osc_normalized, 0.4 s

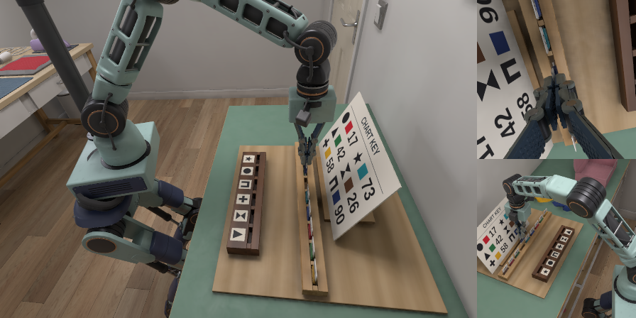R 536 -185 133, 1 -1 -100, -97 26 -1, 0. Camera 333 -673 592, 4 75 -66, 99 -14 -9

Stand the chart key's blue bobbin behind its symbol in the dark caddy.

[-0.439, 0.061, 0.124, 0.000, 0.000, 0.000, 1.00]
